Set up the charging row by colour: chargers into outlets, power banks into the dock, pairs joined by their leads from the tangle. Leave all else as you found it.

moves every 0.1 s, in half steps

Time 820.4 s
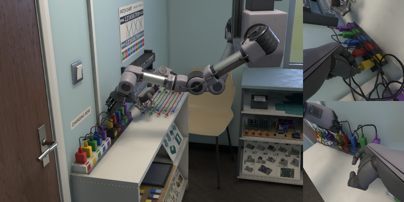C520 R488675707516565426401515491009t515529609i522563609m505544574r489540566l473538559e584654738 L443665668436576486491475403000t522462625i521449620m505454617r489468567l474468561e549624657

hold
hold
L502516496
L504518495
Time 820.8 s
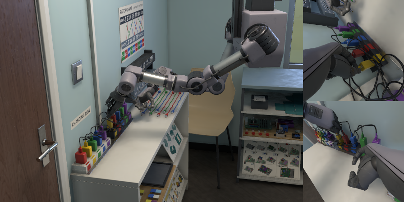C520 R488675707516565426401515491009t515529609i522563609m505544574r489540566l473538559e584654738 L443665668436576487492476403000t522462625i521449620m505455617r489468567l474468561e549624657

L504520495
L504522495
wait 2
L505522497
L507526496
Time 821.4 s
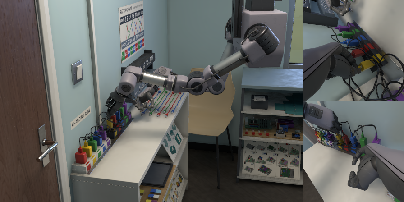C520 R488675707516565426401515491009t515529609i522563609m505544574r489540566l473538559e584654738 L443665668436575487492476403000t522462625i521449620m505455617r489468567l474468561e549624657

L507528496
L506528494
L506526494
L507528496
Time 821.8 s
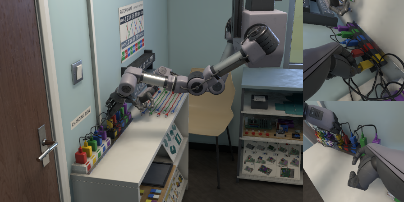C520 R488675707516565426401515491009t515529609i522563609m505544574r489540566l473538559e584654738 L443666668435575487491476403000t522462625i521449620m505455617r489468567l474468561e549624656

L507528496t500492497m500500499
Lt500489496m500500498
Lt501486495
Lt503476492
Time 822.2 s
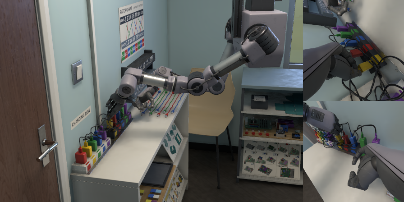C520 R488675707516565426401515491009t515529609i522563609m505544574r489540566l473538559e584654738 L443668668436575487491476403000t521469626i520454617m505456614r489468567l474468561e549625657

Lt504467488m500498503
Lt505460483m500497504
hold
Lt501487497m500501500
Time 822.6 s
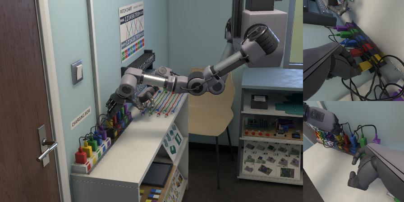C520 R488675707516565426401515491009t515529609i522563609m505544574r489540566l473538559e584654738 L443668668436575487492476403000t521466626i521452618m505454618r489468567l474468561e549625657

Lt502481493m500503498
Lt503474489m500504496
Lt505466484
Lt506459478
L504512495t506453474
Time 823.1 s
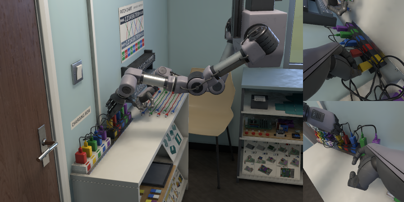C520 R488675707516565426401515491009t515529609i522563609m505544574r489540566l473538559e584654738 L443668668436575487492476403000t521467625i521453618m505456615r489468567l474468561e549625657

L503508498500500500500
L502504499
L500502500
L500502500500500500500
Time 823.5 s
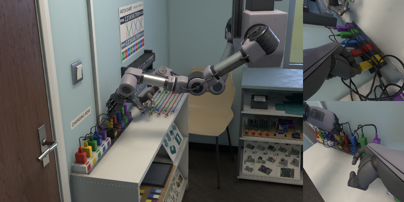C520 R488675706516565426401515491009t515529609i522563609m505544574r489540566l473538559e584654738 L443667668436575487491476403000t522464625i521450619m505456614r489468567l474468561e549624657

L500502500
hold
hold
L500502500t501479491i500498501m500488509
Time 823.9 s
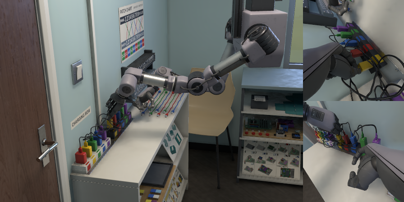C520 R488675706516565426401515491009t515529609i522563609m505544574r489540566l473538559e584654738 L443667668436575487491476403000t522463625i521450619m505456614r489468567l474468561e549624657

Lt496515499i501484503m500479510
Lt495522498m500477511
Lt496521498i501484502m500477508
Lt499509500i502481502m500478504
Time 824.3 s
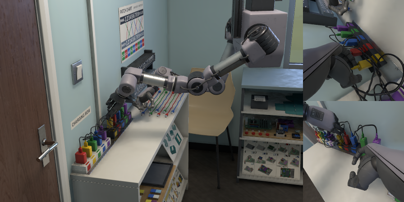C520 R488675706516565426401515491009t515529609i522563609m505544574r489540566l473538559e584654738 L443667668435575487492476403032t518481623i522438620m505431628r489468567l474468561e549624656

Lt501495502i502478504m500482501
Lt501491502i502476503m500492496
Lt501492501i501487503m500498496
Li499508500
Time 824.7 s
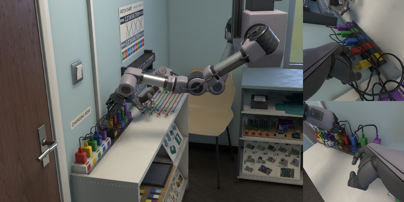C520 R488675706516565426401515491009t515529609i522563609m505544574r489540566l473538559e584654738 L443667667435575487492476403037t519474625i524417624m505426624r489468567l474468561e549624656

Lt500498500i498520498
Li498517498
hold
Lt500499500i500505502m500498501
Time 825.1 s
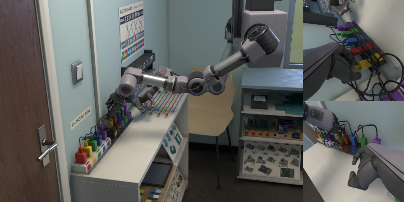C520 R488675706516565426401515491009t515529609i522563609m505544574r489540566l473538559e584654738 L443667667435575488492477403027t519473625i522435623m505427624r489468567l474468561e549624656

Li500501503m500504503
Li500501502
Li500497503
Li500498501m500500501
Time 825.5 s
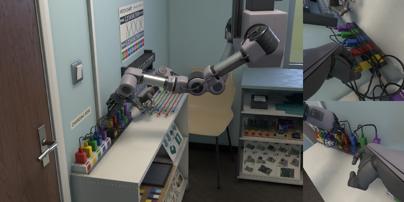C520 R488675706516565426401515491009t515529609i522563609m505544574r489540566l473538559e584654738 L443667668436575488491477403024t519472625i522435627m505432626r489468567l474468561e549624656

Li500499500m500501501
hold
Li500500499m500501501
Lm500501501
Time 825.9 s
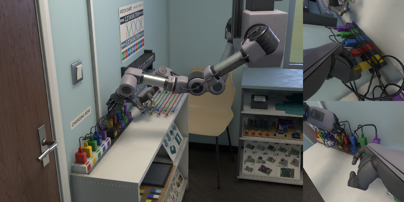C520 R488675706516565426401515491009t515529609i522563609m505544574r489540566l473538559e584654738 L443667668436575487491476403022t519472625i522435626m505434628r489468567l474468561e549625656

Lm500502501
hold
Lm500502501
hold
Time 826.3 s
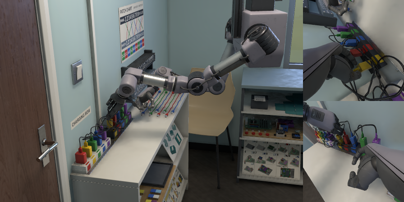C520 R488675707516565426401515491009t515529609i522563609m505544574r489540566l473538559e584654738 L443668668436575487491476403021t519472625i522435625m505436629r489468567l474468561e549624657

hold
L507492500
L515484498
L525478494
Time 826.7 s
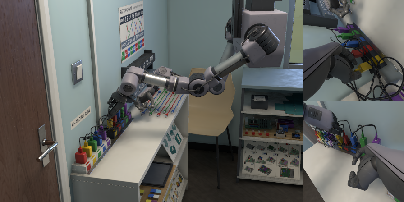C520 R488675707516565426401515491009t515529609i522563609m505544574r489540566l473538559e584654738 L445665668436575487491476403021t519472625i522435625m505437629r489468567l474468561e550626657

L531474493
L534474490
L534478486
L532482483
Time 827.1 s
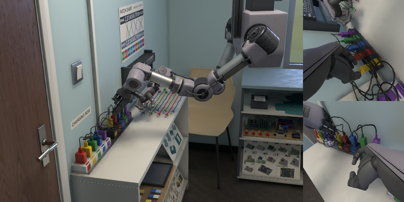C520 R488675707516565426402515491009t515529609i522563609m505544574r489540566l473538559e584654738 L452660666435575487492476403021t519472625i522435625m505437629r489468567l474468561e555632657

L526486481
L516492488
hold
L500500500
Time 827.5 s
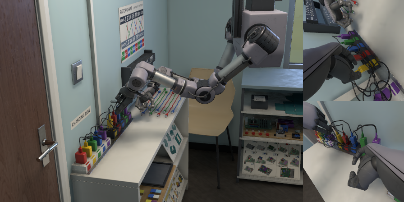C520 R488675707516565426401515491009t515529609i522563609m505544574r489540566l473538559e584654738 L455659664436575487491476403021t519472625i522435625m505437629r489468567l474468561e558635657

hold
L503500498
L522494486
L542486473
